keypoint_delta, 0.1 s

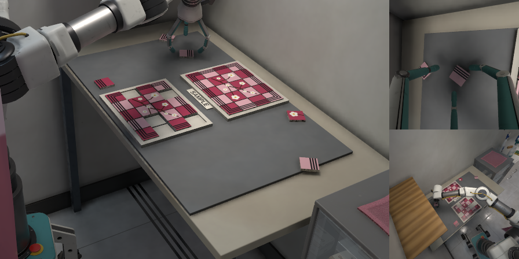R 21 874 1723, -3 93 37, 7 37 -93, 88, tips 0 -50 199, 44 25 199, -43 25 199. Base. Camera 922, 3 58 81, 100 -6 0

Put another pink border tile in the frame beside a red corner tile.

R501505504507498506501503498t500500500i501500500m500500500 B500500500
